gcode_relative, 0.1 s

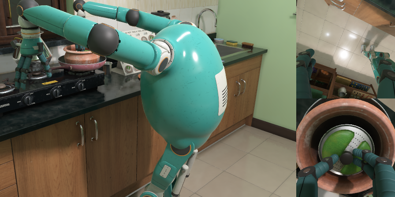R 622 -191 240, -1 0 -100, -20 98 0, 30, tips 0 -24 145, 12 23 146, -12 23 147. L 353 509 298, 0 0 -100, 0 -100 0, 126, tips 0 75 145, 12 -74 147, -12 -74 147. Base. Camera -427 1383 661, 35 -87 -36, -92 -38 3

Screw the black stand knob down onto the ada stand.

T1 G91 G1 X0.8 Y-0.1 Z0.1 A0.0 B0.0 C11.7 S29.4
